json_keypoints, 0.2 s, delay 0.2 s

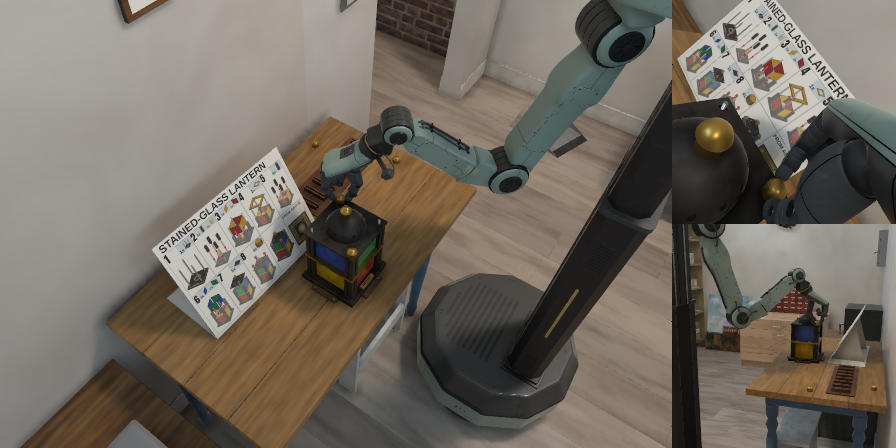R 492 350 222, 0 0 -100, 87 48 0, 11, tips 19 35 149, 21 76 151, 9 53 84, -13 50 75. Base. Camera -16 1113 1285, 34 -51 -79, -82 -57 1
{"arm": {"points": [491.9, 349.7, 341.7, 478.5, 342.3, 221.7, 505.6, 357.2, 221.7], "thumb": [18.8, 34.6, 148.8], "index": [21.2, 76.0, 150.7], "middle": [8.6, 53.2, 84.0], "ring": [-13.4, 49.7, 74.7]}, "base": [0.0, 0.0, 0.000]}

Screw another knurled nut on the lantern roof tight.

{"arm": {"points": [491.6, 350.3, 341.9, 479.4, 343.5, 221.9, 504.0, 357.1, 221.9], "thumb": [3.7, 38.0, 148.8], "index": [35.9, 73.6, 150.7], "middle": [8.6, 53.1, 84.1], "ring": [-13.4, 49.7, 74.5]}}
